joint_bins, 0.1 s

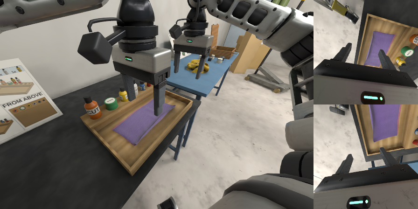R joints 119 57 -94 95 -72 109 -77, 426 -301 242, 0 0 -100, 89 46 0, 80. L joints 113 -2 -78 88 113 -101 32, 317 -90 241, -1 0 -100, 89 46 -1, 80. Torso joints 315. Base. Head -24 39. Camera 118 -35 399, 71 -32 -63, -41 -91 0

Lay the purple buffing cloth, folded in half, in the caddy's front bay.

128 128 128 128 128 128 128 186 128 128 128 127 128 128 128 186 128 128 128 128 128 128
